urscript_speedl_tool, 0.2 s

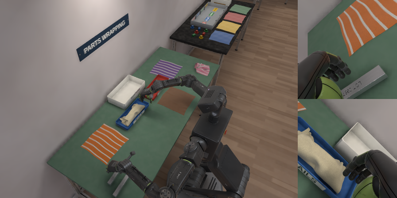R -46 1270 1172, -1 100 0, -93 0 37, 59, tips 8 -1 124, 21 72 125, 4 72 125, -13 72 122, -28 70 110. L -231 1354 625, 1 100 -1, 86 -1 -51, 50, tips 15 -14 124, 21 -79 125, 4 -79 125, -12 -80 121, -27 -82 109. Base. Camera 1407, -1 73 69, 100 1 0

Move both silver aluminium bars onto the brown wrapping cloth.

speedl(in_tool([0.000, 0.000, 0.000, 0.00, 0.00, 0.00]), a=5) # right
rq_move(100) # right
set_thumb([0.000, 0.000, 0.000]) # right
set_index([0.000, 0.000, 0.000]) # right
set_middle([0.000, 0.000, 0.000]) # right
set_ring([0.000, 0.000, 0.000]) # right
set_little([0.000, 0.000, 0.000]) # right
speedl(in_tool([-0.002, -0.001, -0.001, 0.02, 0.01, -0.02]), a=5) # left
rq_move(121) # left
set_thumb([0.000, 0.000, 0.000]) # left
set_index([0.000, 0.000, 0.000]) # left
set_middle([0.000, 0.000, 0.000]) # left
set_ring([0.000, 0.000, 0.000]) # left
set_little([0.000, 0.000, 0.000]) # left
set_base([0.000, 0.000, 0.00])
